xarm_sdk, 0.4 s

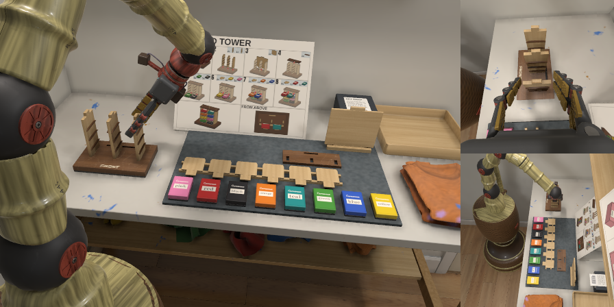R 492 180 128, -20 58 -79, 94 33 0, 76. Base. Camera -203 -417 662, 74 34 -58, 43 -90 3
arm.set_servo_cartesian([491.9, 180.0, 127.6, 179.9, -37.6, 109.5])
arm.set_gripper_position(489)
base.move(0.0, 0.0, 0.0)

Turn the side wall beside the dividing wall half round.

arm.set_servo_cartesian([489.7, 185.8, 137.3, 180.0, -11.0, 109.6])
